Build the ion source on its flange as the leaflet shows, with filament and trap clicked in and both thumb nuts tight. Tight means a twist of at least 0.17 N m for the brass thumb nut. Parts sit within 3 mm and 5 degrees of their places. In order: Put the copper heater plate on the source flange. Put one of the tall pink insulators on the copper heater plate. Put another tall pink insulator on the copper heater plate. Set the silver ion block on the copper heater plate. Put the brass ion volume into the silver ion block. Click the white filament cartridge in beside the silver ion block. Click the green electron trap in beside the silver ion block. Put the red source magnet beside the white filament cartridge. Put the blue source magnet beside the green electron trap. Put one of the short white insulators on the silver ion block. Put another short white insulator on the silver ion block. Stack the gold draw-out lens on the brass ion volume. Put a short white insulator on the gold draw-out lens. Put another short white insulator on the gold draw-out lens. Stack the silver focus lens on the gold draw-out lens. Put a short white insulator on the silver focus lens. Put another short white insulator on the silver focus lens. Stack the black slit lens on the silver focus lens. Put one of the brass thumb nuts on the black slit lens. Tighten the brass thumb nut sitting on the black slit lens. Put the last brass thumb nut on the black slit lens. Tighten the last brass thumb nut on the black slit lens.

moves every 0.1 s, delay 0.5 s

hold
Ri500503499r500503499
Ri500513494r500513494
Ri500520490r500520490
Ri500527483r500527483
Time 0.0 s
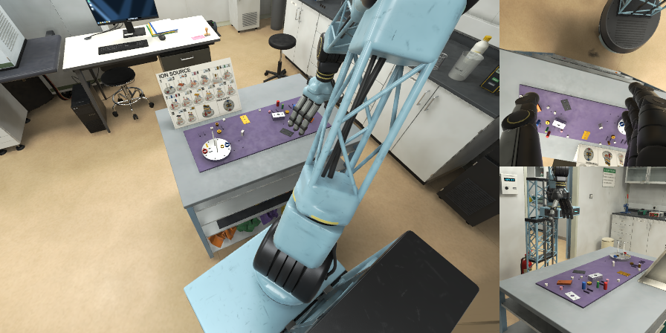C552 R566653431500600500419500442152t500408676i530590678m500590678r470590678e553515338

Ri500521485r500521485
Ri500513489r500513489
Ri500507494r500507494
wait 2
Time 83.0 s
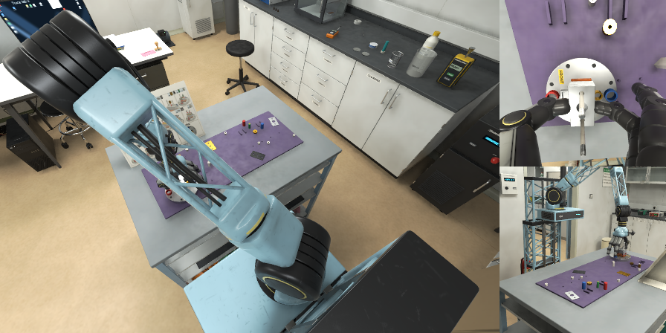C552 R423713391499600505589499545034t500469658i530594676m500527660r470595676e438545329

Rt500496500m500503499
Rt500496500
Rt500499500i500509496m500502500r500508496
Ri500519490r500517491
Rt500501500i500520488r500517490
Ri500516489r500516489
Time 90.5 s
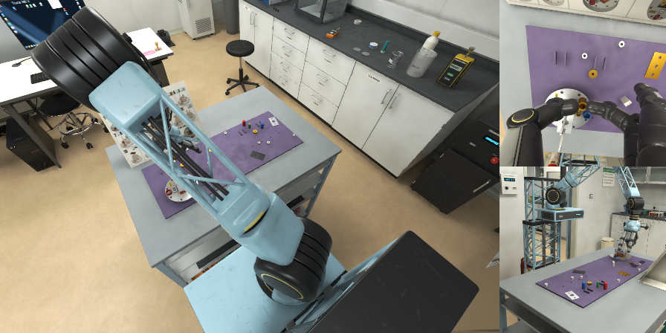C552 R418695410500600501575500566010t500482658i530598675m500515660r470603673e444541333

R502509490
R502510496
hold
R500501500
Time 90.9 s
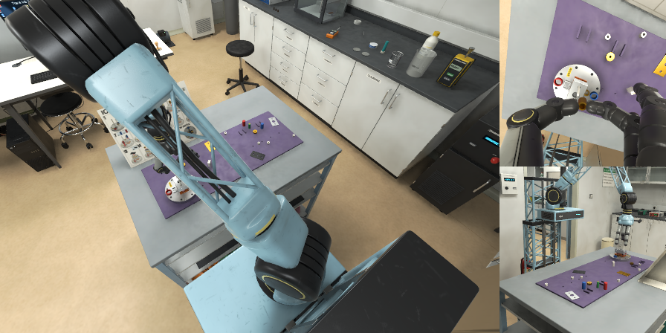C552 R421690395499600500559500581010t500482658i530597675m500515660r470598675e451531325

hold
hold
R500500500
hold
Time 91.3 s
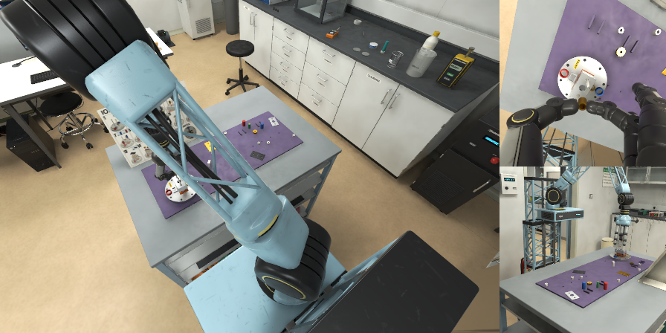C552 R423693391500600500555500584010t500482658i530595676m500515660r470597676e451532326

R500502500
R500510501
R499519501
R499525501
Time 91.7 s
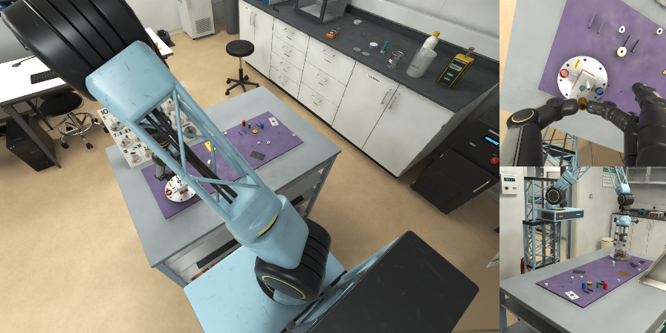C552 R423693391500600500555500583010t500482658i530595676m500515660r470597676e451532326

R500527500
R501523499
R501517500
R500508500
R500503500
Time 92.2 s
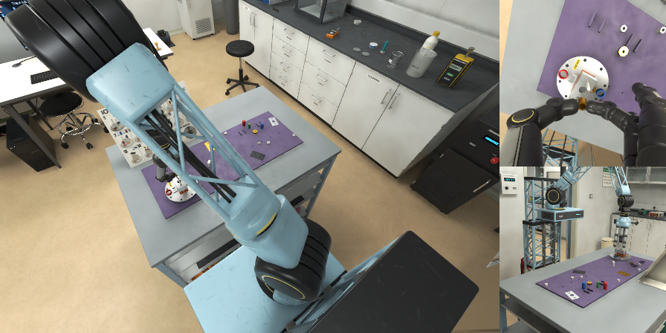C552 R422698391500600500555500583010t500482658i530595676m500515660r470597676e448536329

hold
hold
hold
hold
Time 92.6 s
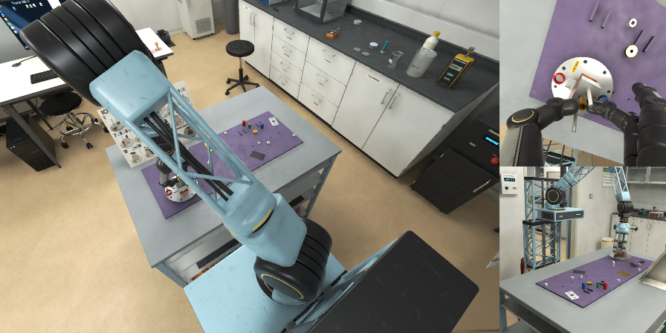C552 R422706391500600499555500583010t500482658i530595676m500515660r470597676e445540333

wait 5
R501501499
hold
R502502499
R501502499
R501503500
R500502500
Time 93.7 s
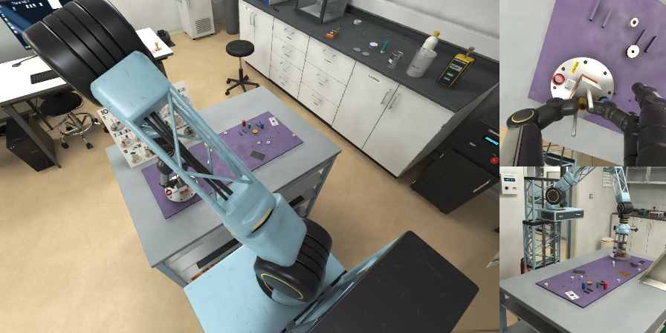C552 R422707391500600500555500583010t500482658i530595676m500515660r470597676e445540333

R499502501e496503498
R499502500
hold
hold
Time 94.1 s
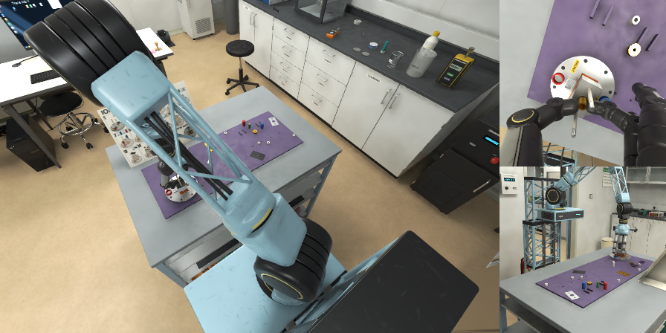C552 R423708391500600500555500583010t500482658i530595676m500515660r470597676e445540334

hold
R500500500
hold
hold
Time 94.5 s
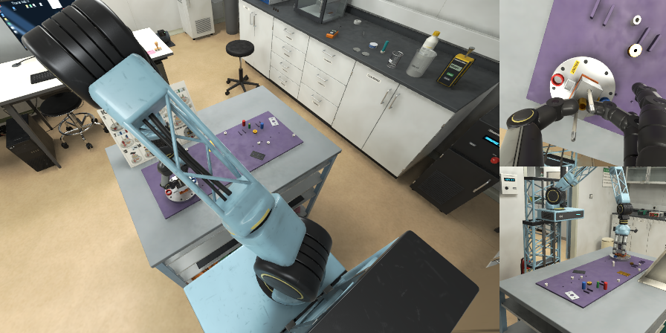C552 R423708391500600500555500583010t500482658i530595676m500515660r470597676e444541334

hold
Rt500501499m500497498
Rt500500499m500499500
R500499500t500499500m500501500
hold
Rt500499500m500501500
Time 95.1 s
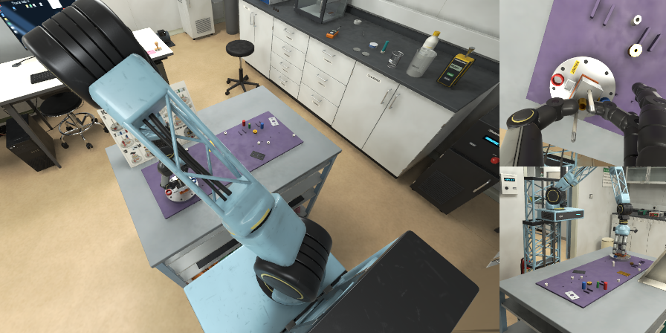C552 R423708391500600500555500583010t500482658i530595676m500515660r470597676e444541334

Rt500498500m500501500
Rt500494500i500502499m500505499r500502499
Rt500495500i500515491m500505500r500514492
Rt500497500i500519489r500520487
Ri500519488r500518488
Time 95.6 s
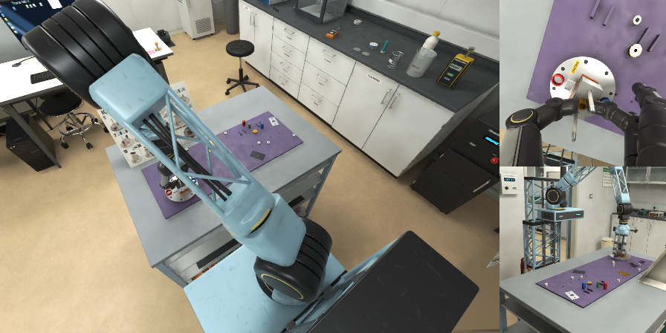C552 R423708391500600500555500583013t500480658i530595676m500517660r470597676e444541333

Ri500516489r500512491
Ri500511492r500508493
R501493500i500506495r500505495
R501482500i500503497r500505496
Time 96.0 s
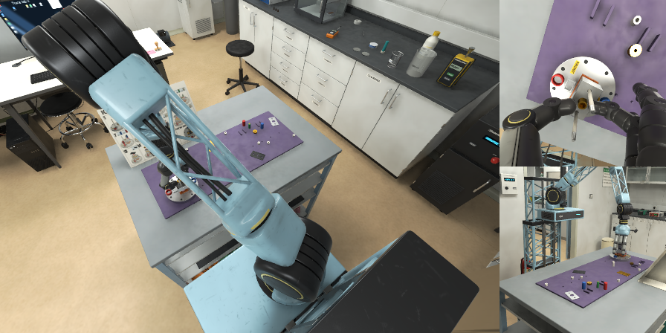C552 R423708391500600500555500583022t500476658i530603672m500521660r470605672e444541333

R501470500
R500462500500499500500
R503466506500498500500r500504496
R509479512500496500500
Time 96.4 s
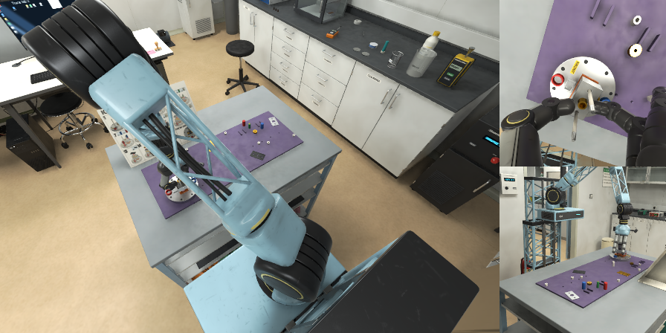C552 R423708391500600500555500583023t500475658i530622659m500522660r470620661e445541333

R517497522500494499500t500497500m500504500r500503497
R524510532500491499500r500504496
R529517539500488500500t500497500
R532519542500487500500
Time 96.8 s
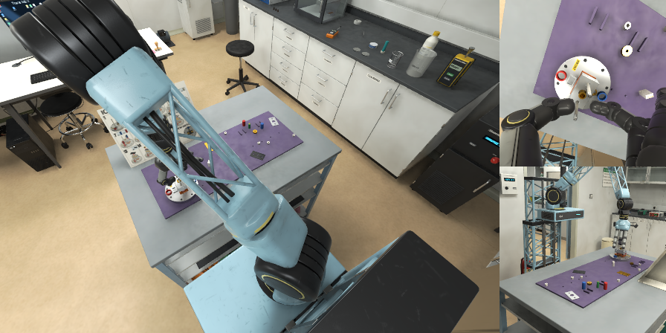C552 R423696391499600500554500584023t500475658i530624657m500522660r470622659e450533327

R532519541500487500500
R529519539500488500500
R528518537500490501500
R525516532500491501500
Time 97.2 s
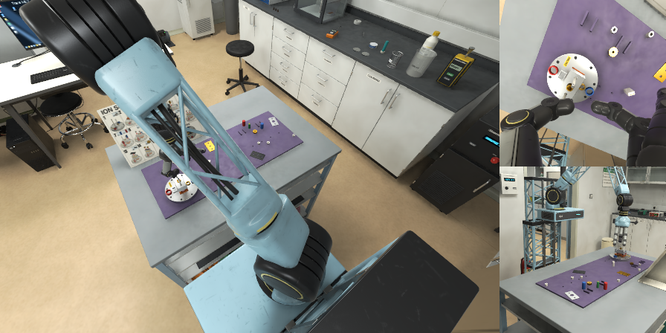C552 R430695401500600500546500589028t500473658i530625657m500525660r470622660e454535337

R520516525500493500500
R513518517501495500500
R507520510501497500500
R504517505
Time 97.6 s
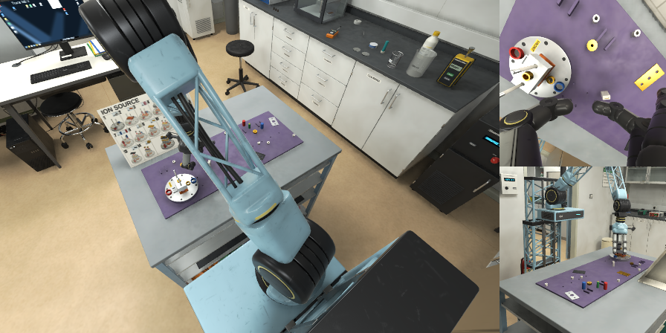C552 R443703417500600500529500596030t500472658i530625657m500526660r470622660e460541353

R501512501
R500505500
hold
hold
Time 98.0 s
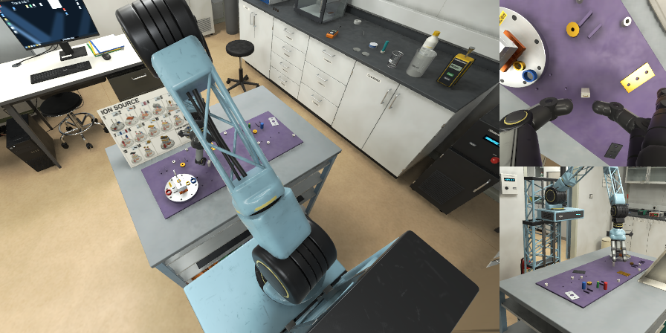C552 R450710426500600500520500598030t500472658i530625657m500526660r470622660e463547362

hold
hold
R500509499
R501518499
